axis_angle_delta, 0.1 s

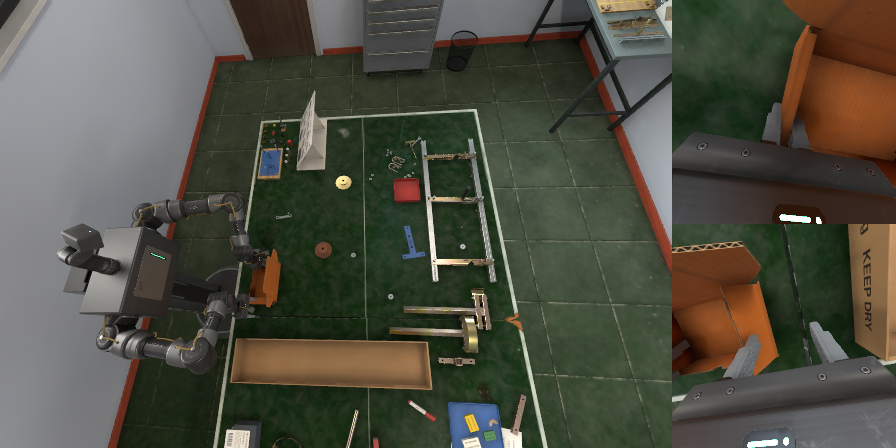R 472 -123 123, 21 -1 -98, -4 -100 0, 70. L 482 136 24, 21 -1 -98, -4 -100 0, 9. Base. Camera 1055 -253 1584, -10 37 -93, 99 0 -10

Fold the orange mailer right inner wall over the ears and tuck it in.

right position: 0.1 2.6 -0.1; rotation: 0.35 0.92 0.17 0.1; gripper: 8.0
left position: 0.0 0.0 -0.1; rotation: 0.92 0.40 -0.01 0.2; gripper: 0.0
